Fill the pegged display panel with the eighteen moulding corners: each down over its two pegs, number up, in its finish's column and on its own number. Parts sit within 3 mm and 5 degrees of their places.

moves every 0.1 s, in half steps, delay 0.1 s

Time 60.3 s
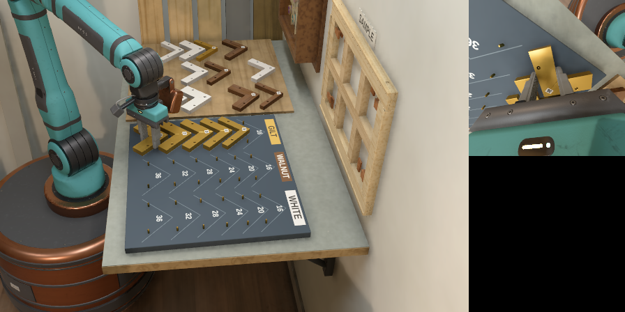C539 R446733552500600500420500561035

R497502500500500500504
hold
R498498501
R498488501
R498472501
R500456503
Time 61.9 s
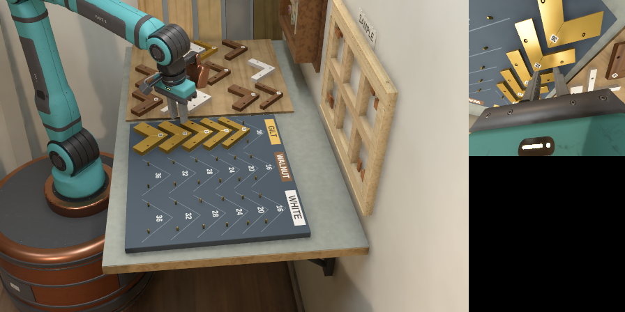C539 R468721566505600507421500561026

R624496589516500488500
R624498588516500488500
R624496588514500489500
R626498587514502489500
R624496588514502489500
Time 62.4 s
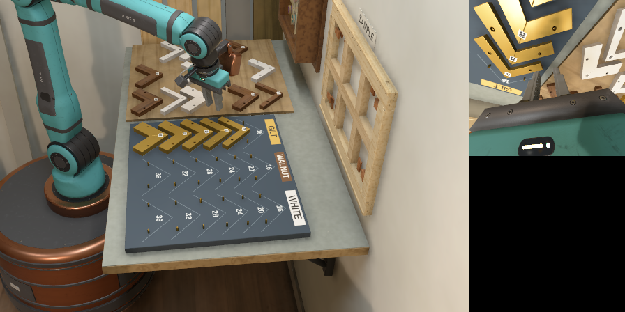C539 R491721582512598516421500561026

R624498588516502488500
R622500585516502488500
R616504582513502487500
R607514574511502489500
R589520564510500490500
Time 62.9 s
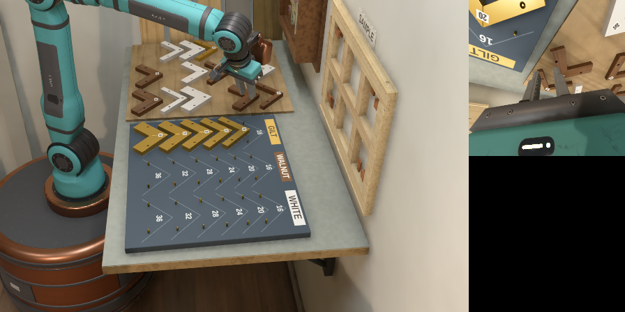C539 R515721598519595524422500562026

R571524551509500493500
R550522537
R530516522505500496500
R516508513
hold
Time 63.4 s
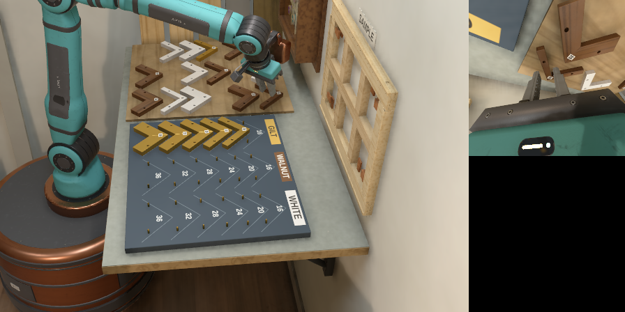C539 R528725607523593529422500562026

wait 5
R497496502
hold
hold
R497510502
R498524501
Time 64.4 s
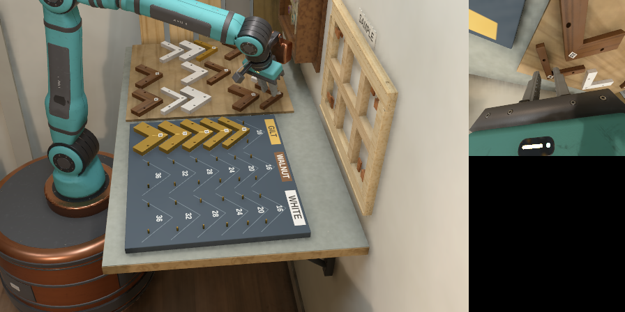C539 R529726608524593530422500562026

R498536501
R498540501
R498534501
R497526502
hold
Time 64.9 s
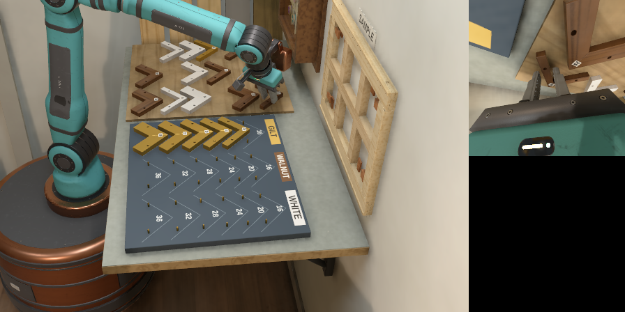C539 R529733608523593530422500562026

R498508501
hold
hold
R498498501500502500474
hold
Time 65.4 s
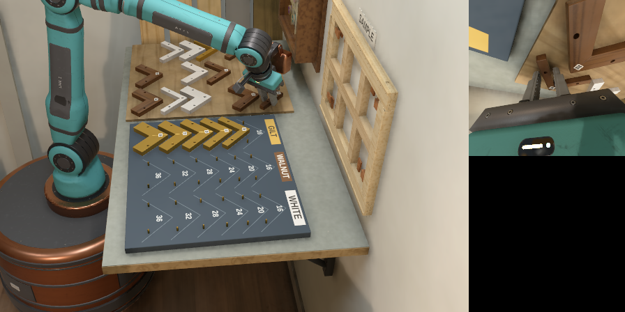C539 R529734608524593530422500562026

hold
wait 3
R496482501
R497466500
R496446495
R497434487
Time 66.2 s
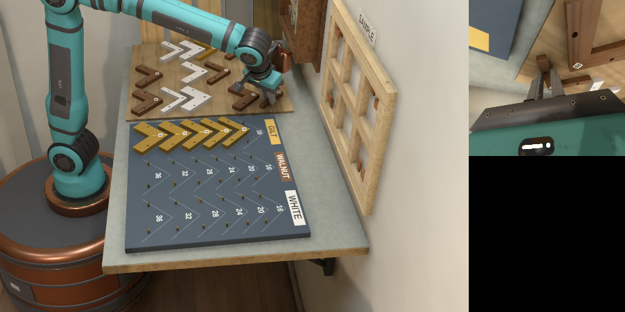C539 R529733608524593530422500563015

R494434464
R490442436500498500500
R486456403
R483472377
R483484360
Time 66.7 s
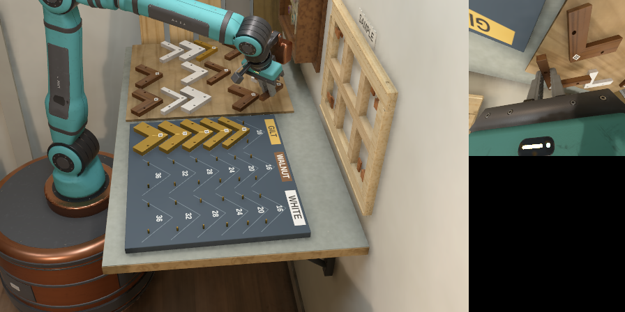C539 R528722600524592530422500563015

R480492353500498500500
R480494350
R480496350
R481498350
R481498350
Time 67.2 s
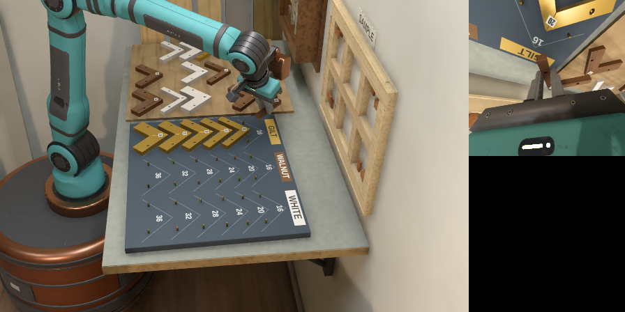C539 R525720573523592531421499562015

R481498350497498500500
R480498351
R480500351
R480504356
R481514366
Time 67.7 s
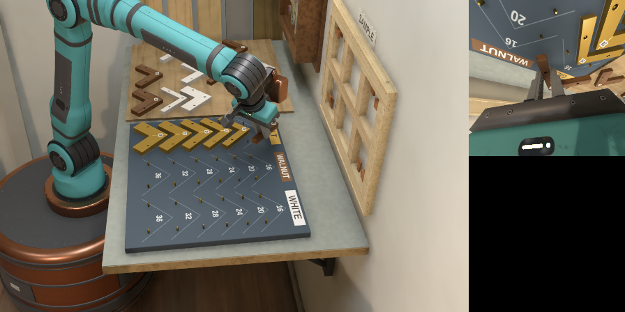C539 R522720545523592530421500561015

R483524382500498500500
R487530407
R489530430
R492524456
R494514475
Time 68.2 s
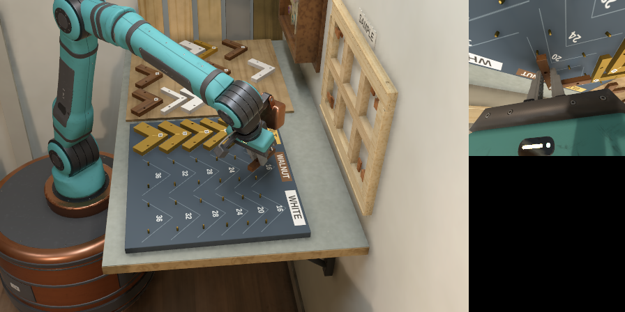C539 R520725523523592531420500560015

hold
hold
hold
hold
R498498501
R497502500
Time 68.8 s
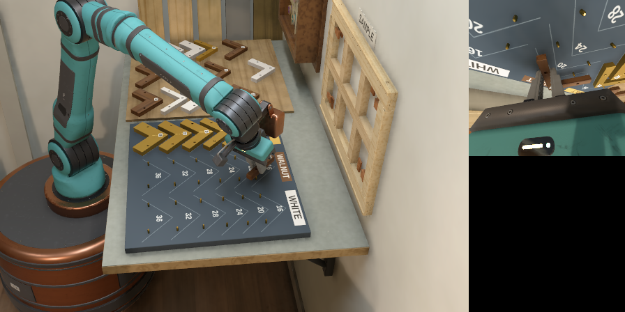C539 R519727520523592531420500560015

R497506500
R497510500
R498512501
R498514501
R498514501
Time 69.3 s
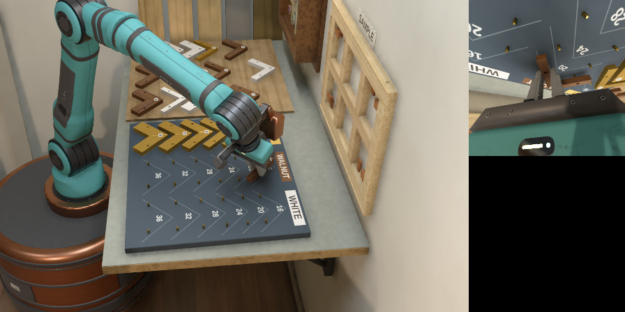C539 R519729519523592531420500560015

R497514502
R497512502
R497510502
hold
hold
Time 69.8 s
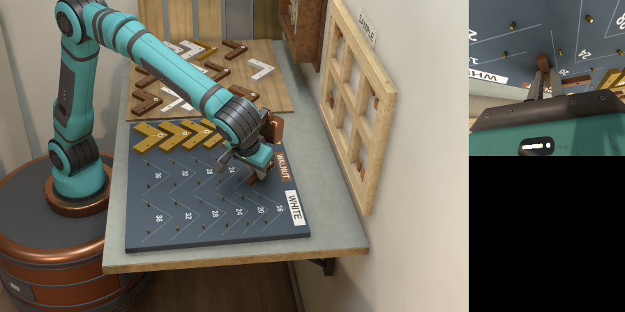C539 R519732520523592531420500560015

R498500501500500500510
R498500501500500500504
hold
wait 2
R497486500
R497468500
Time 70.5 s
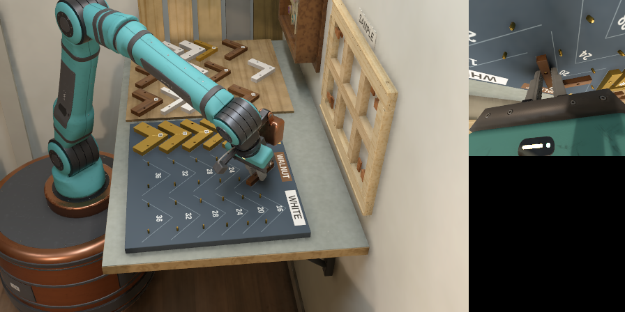C539 R519733520523592531420500560019

R496452505
R496442511500500500511
R490444530498500501500
R485452556495500504500
R478464590494500505500
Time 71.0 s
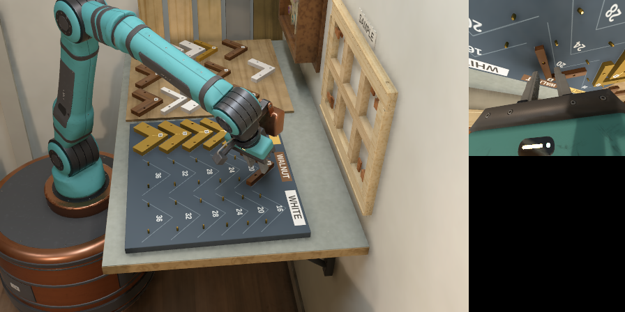C539 R519725521523593530420500560030

R469474619492500506500
R465484639490500507500
R462490649489500508500
R462494655489500508500
R460496656489502508500
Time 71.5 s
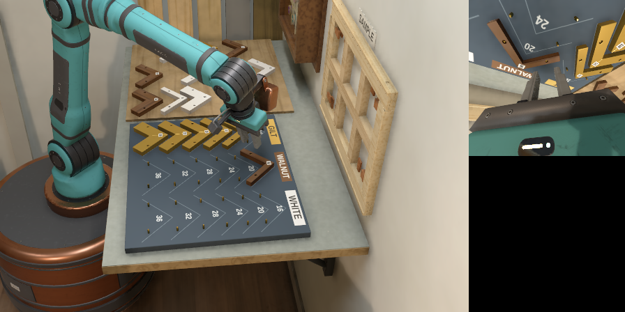C539 R514721541519595525420500560030

R460498656490502507500
R460498656490500507500
R460498654490500507500
R460498655489500509500
R460498654489500509500
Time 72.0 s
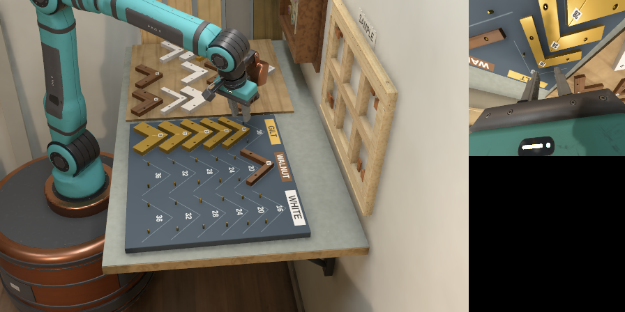C539 R507721570514597518421500561030

R461498656489500509500
R461498656490500507500
R461498656490500507500
R460496655490500507500
R460498655491500507500
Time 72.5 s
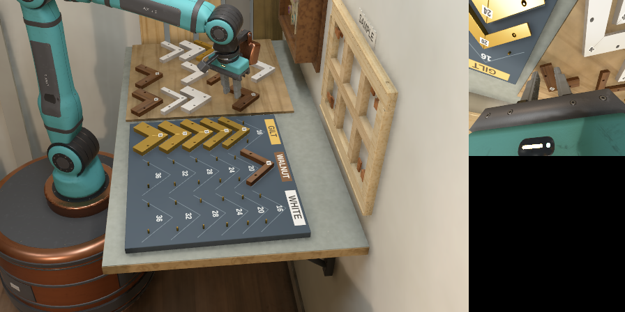C539 R500721599508599511421500561030

R460498655491502507500
R462502653492502509500
R463508642492502509500
R467516630493500508500
R473524608494500505500
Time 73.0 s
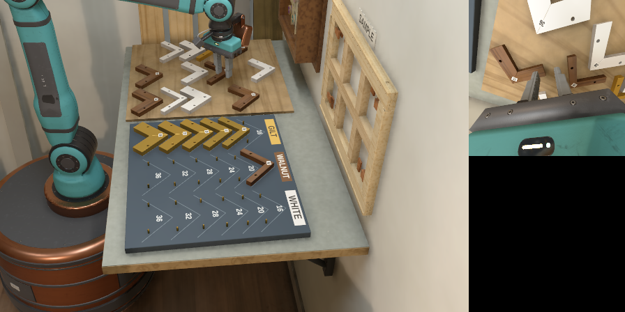C539 R493721628503600504421500562030

R479526583495500504500
R484522558497500502500
R490516536
hold
hold
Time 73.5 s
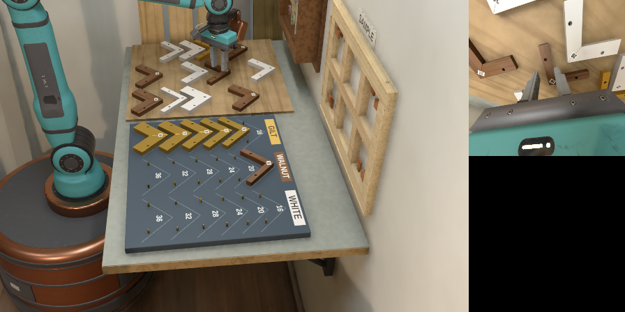C539 R490726644501600500421501562030

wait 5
R499498498
hold
hold
hold
R500512500
R500526500
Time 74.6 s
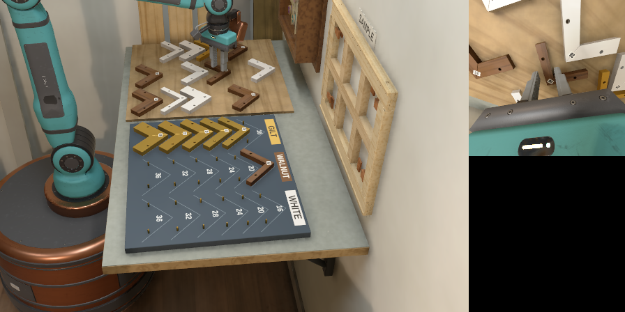C539 R490727645500600500421500562030

R500538500
R498540501500498500500
R498534501
R498526501
R497516500500500500500
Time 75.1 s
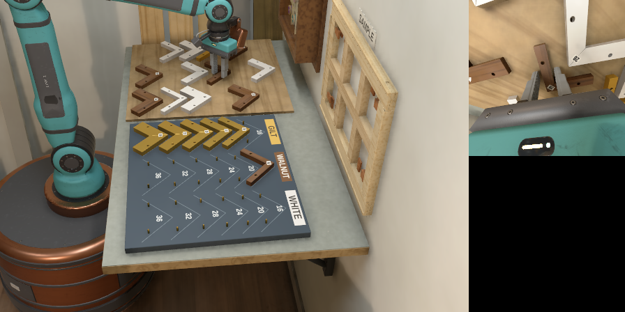C539 R490733645500600500421500561030

R499508498
hold
hold
R498498501500500500470
hold
